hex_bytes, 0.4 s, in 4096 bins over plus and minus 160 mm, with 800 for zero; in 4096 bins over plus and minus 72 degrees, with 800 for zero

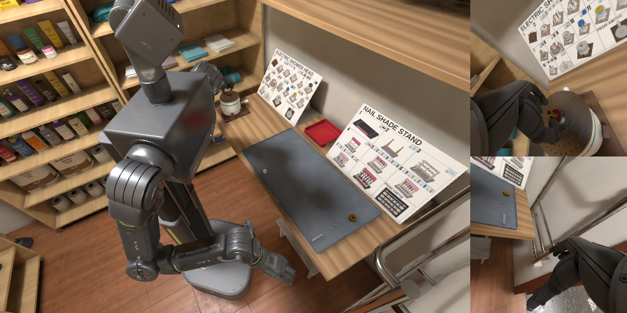R 39 786 205, 0 100 0, 96 0 -27, 81, tips 13 -10 103, 18 89 104, 3 90 105, -11 90 102, -24 88 86. L -124 775 1179, 2 100 -2, -68 0 -73, 17, tips 14 -18 91, 14 -60 91, 5 -36 62, -9 -35 53, -18 -33 48. Base. Camera 925, -8 75 65, 99 11 0

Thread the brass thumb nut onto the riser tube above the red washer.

800800800800800800000800800800800800800800800800800800800800800800807803729800800800CB98008008008008008008008008008018078207FD80180D800800800
